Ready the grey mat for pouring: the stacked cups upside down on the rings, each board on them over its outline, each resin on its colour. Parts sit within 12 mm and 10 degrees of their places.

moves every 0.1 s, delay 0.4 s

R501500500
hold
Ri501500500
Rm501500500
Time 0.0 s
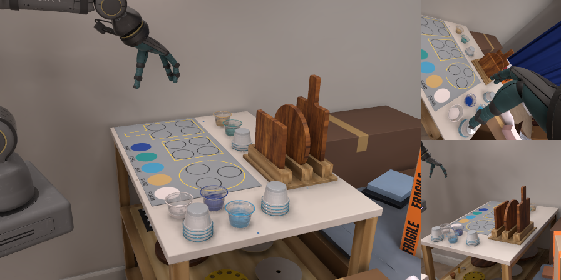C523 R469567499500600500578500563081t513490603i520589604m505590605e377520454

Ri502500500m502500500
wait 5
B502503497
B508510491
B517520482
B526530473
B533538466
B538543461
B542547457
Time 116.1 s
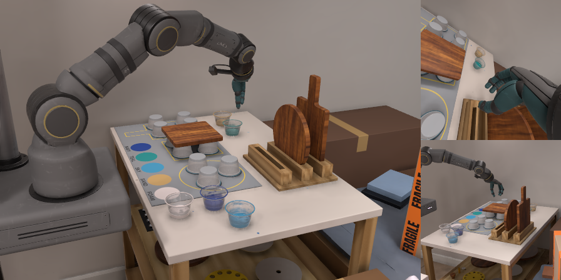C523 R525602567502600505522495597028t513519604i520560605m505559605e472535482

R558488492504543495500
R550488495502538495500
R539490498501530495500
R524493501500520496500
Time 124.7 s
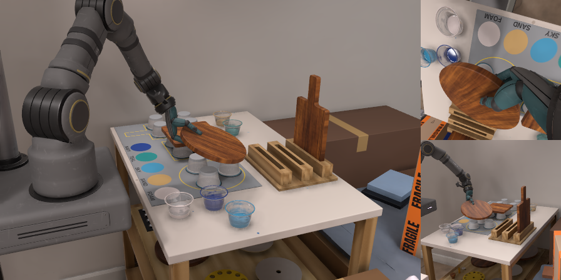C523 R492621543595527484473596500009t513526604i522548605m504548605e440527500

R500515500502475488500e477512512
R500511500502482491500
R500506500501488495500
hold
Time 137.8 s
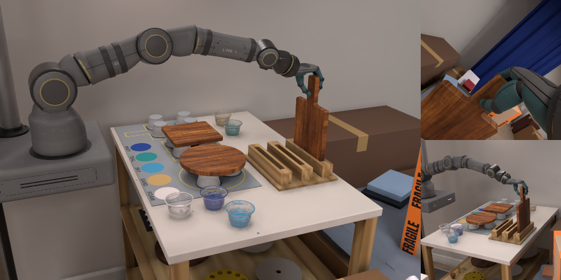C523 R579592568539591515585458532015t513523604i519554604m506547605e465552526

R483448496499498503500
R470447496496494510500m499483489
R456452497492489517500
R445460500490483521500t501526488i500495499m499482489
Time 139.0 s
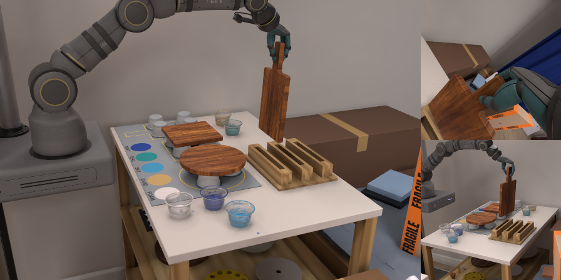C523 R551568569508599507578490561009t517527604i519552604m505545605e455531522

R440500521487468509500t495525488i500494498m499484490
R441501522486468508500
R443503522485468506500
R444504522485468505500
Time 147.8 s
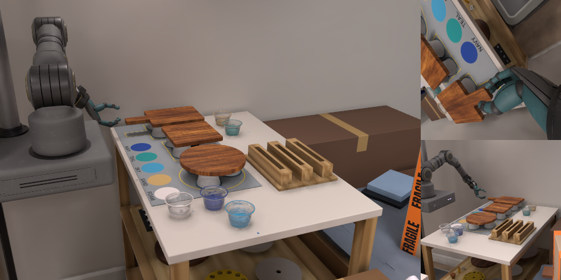C523 R417630624593508535500597477028t513519604i520560605m505560605e390549561

R537493489500539525500
R538493489502540524500
R539493489504540523500
R539494488506540523500
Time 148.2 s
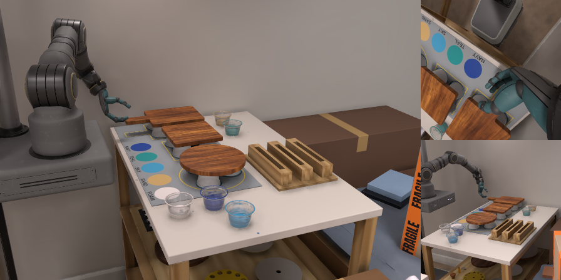C523 R427628620595531494468592476028t513519604i520560605m505560605e403552565

R539494487508540522500
R540494486510540521500
R540494487511540520500
R541494488512541519500
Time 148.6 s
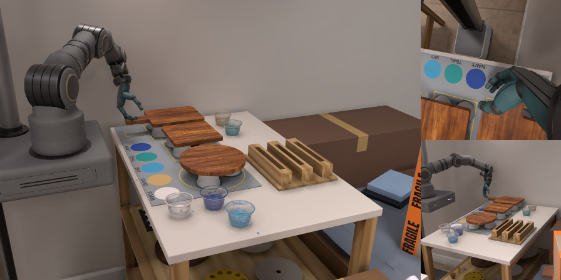C523 R437627616573554459439579496028t513519604i520560605m505560605e417556565

R541494489513541517500
R542493491514542515500
R543493493514542513500
R545493496514543512500
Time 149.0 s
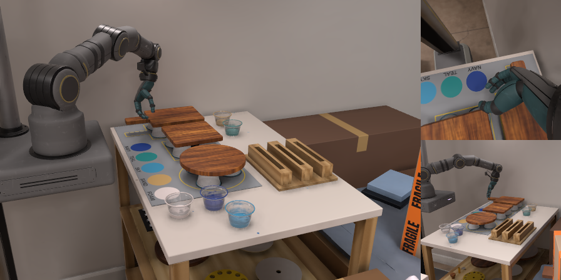C523 R447626612541570442429565527028t513519604i520560605m505560605e432556561

R546493499513543510500
R547492502513544509500
R548491505513544507500
R549491508512545506500
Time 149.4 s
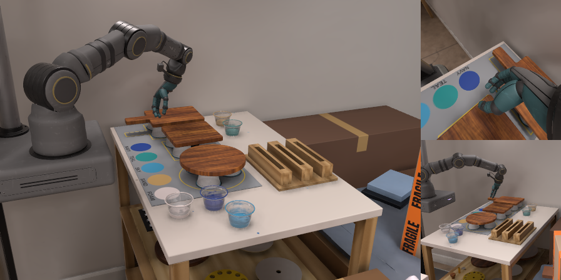C523 R459625609497583444442544569028t513519604i520560605m505560605e446552552

R550491512511545505500
R551491515510545505500
R552490519509545505500
R553490523509545504500
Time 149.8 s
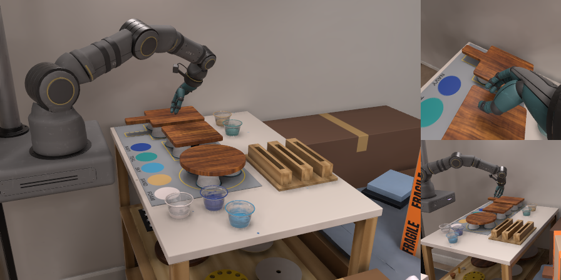C523 R472623611466587465477528593028t513519604i520560605m505560605e454550543

R554489527508546504500
R555489531507546504500
R551489532506542504500
R544490531505536504500
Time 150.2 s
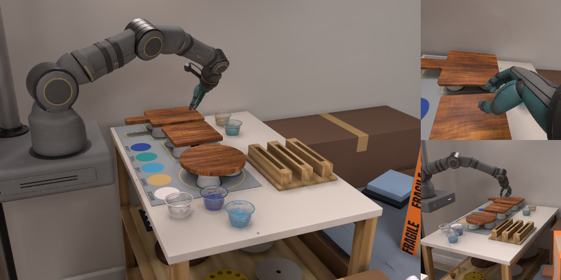C523 R487620616451587495522518596028t513519604i520560605m505560605e458550537

R532492525504526503500
hold
hold
R503499502
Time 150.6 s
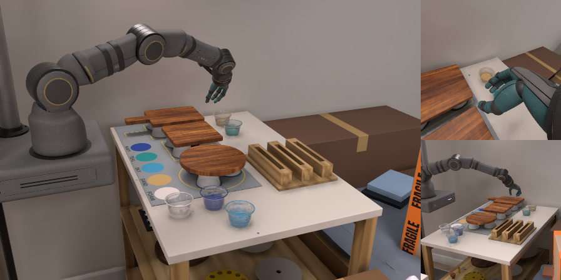C523 R504617626452584525563514576028t513519604i520560605m505560605e458554539

hold
hold
hold
hold
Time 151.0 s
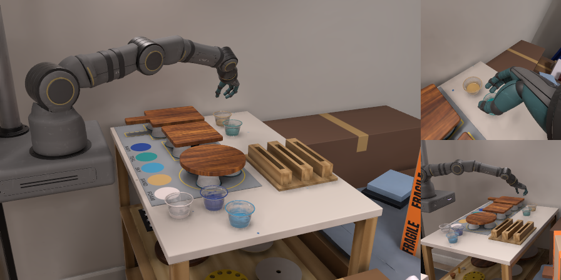C523 R512615633456582538578514561028t513519604i520560605m505560605e457562544

hold
hold
R499499500
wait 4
R503510499502505499500t500494501i500506500m500506500
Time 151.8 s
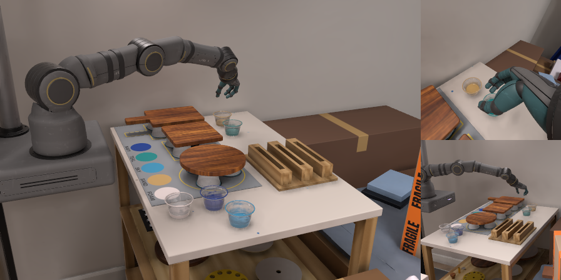C523 R512615633457582538579513560028t513519604i520560605m505560605e457562544

R507520498503510498500t500489501i500512500m500511500
R512532498504516496500t500484500i500516500m500516500
R516538498504520495500t500482500i500517500m500518500
R519540499505523494500t500482499i500515500m500519500
R519537499505524494500t500485498i500511499m500515499
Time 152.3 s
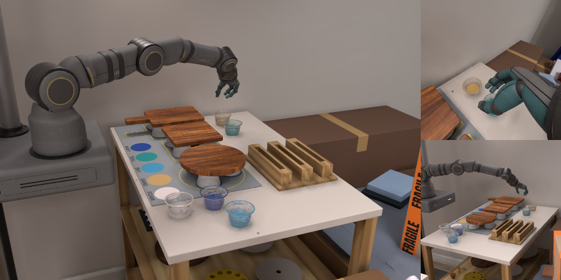C523 R512615633457582538579513560028t513519604i520560605m505560605e457562544

R517530499504523494500m500509499
R514523499503519495500t500496499i500505499
R510513499502513496500m500501500
hold
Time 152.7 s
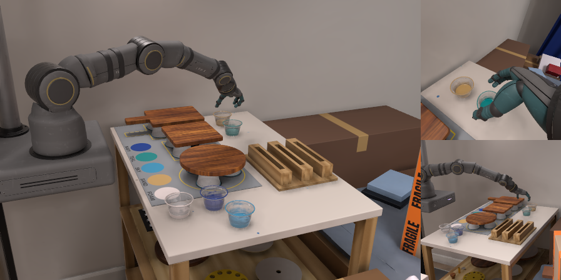C523 R516625634467581548588508547064t513501605i520578606m505578606e457562544

R503501499501503499500
hold
hold
hold
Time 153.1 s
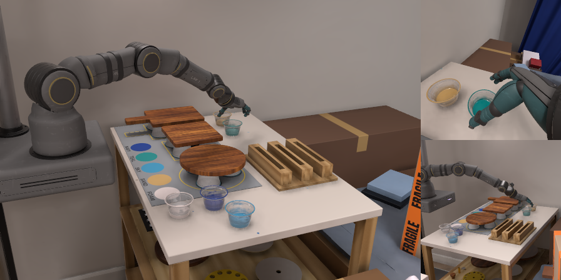C523 R522635634485581557597501525081t513489603i520589604m505590605e454565548

R499509502
R498519504
R497529505
R498531504
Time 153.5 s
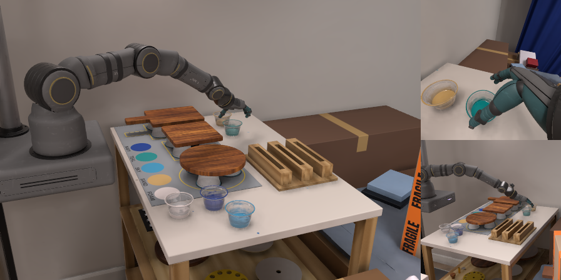C523 R523635634487580558598500522081t513490603i520589604m505590605e454566548

R499524502
hold
hold
hold
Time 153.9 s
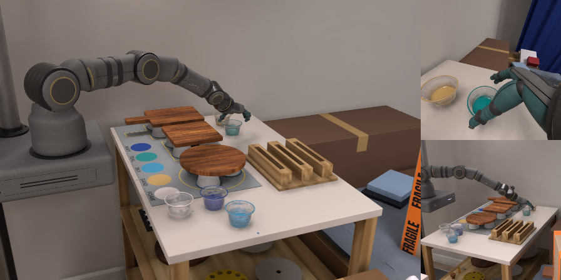C523 R522641635487580558598500522081t513490603i520589604m505590605e453571549

hold
R500499499
hold
hold
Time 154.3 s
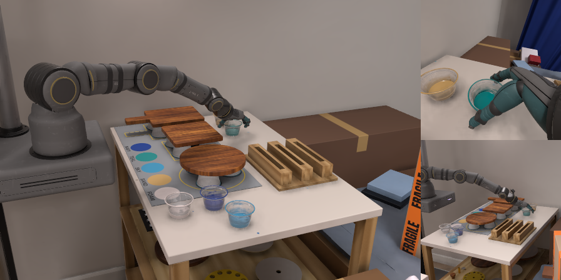C523 R522646636487580558598500522081t513490603i520589604m505590605e453578549

hold
Rt500502501i500497501m500497500
Rt500508501i500492501m500491500
Rt500512501i500488501m500488500
Rt500512501i500488500m500488500
Rt500502501i500498500
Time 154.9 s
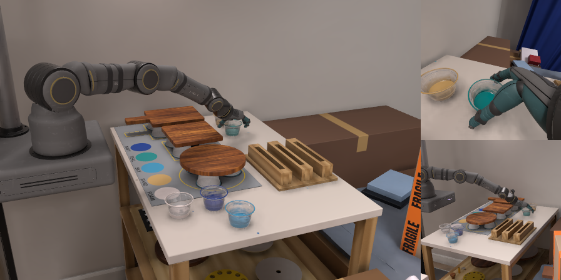C523 R522646636487580558598500522081t513490603i520589604m505590605e453578549

Ri500500501m500501501
Rt500501500i500500501m500501500
Rt500507501i500496500m500497500
hold
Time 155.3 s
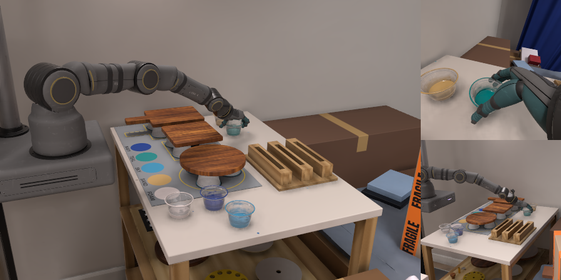C523 R522646636487580558598500522071t513496604i520580605m505579605e453578549

hold
R500497499i500497500
R500485499t500504500m500497500
R500470499
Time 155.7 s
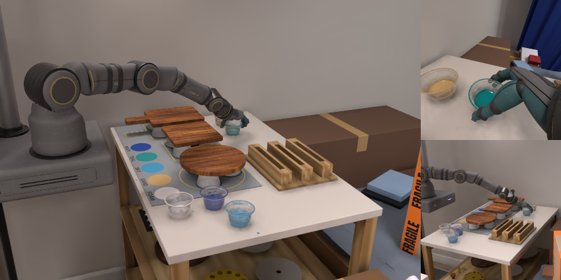C523 R522646636487580558598500522064t513500606i520577606m505576605e453578549

R500451498i500497500
R497439495500499500500t500504500i500496500m500497499
R488442483500495500500m500496499
R475454470500489501500t500505500
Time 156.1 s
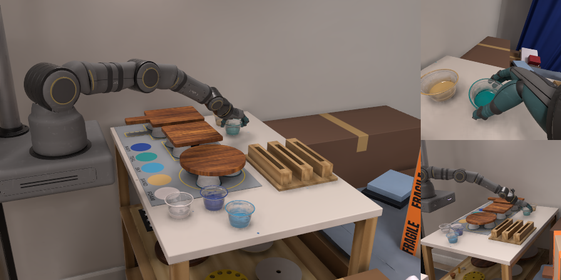C523 R522644636487580558598500522061t513502606i520576606m505575605e453577549

R462470458500484501500i499496500m500496500
R451481452500479500500t500506500
R445487450500476499500m500496500
R442489449500475499500
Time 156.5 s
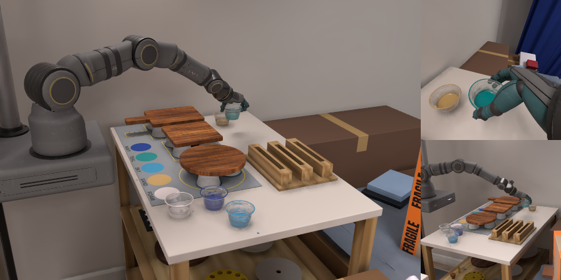C523 R521628633486580558597500524060t513502605i520575605m505574605e453560548

R441492450500474499500
R440495451501474500500
R439499452501474500500
R438501454501474500500
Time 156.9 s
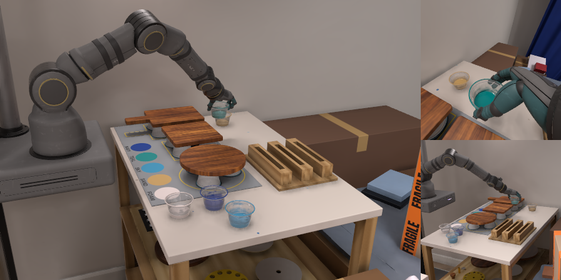C523 R507623618474580554591501542059t512503605i520574605m505574605e461543528

R437504456501473500500
R435507459501473501500
R434509462500473501500
R433512464500473501500
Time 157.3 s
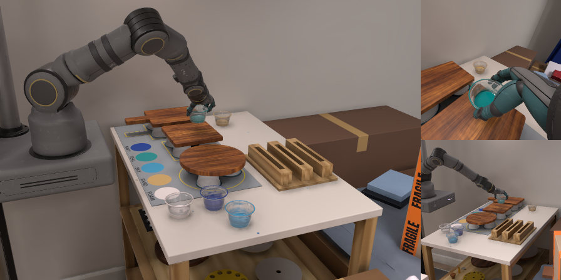C523 R488622603462581545576500565058t512503605i520574605m505574605e465540506

R436519468500474501500
R442529472500477501500
R458541481500483501500
R475550489
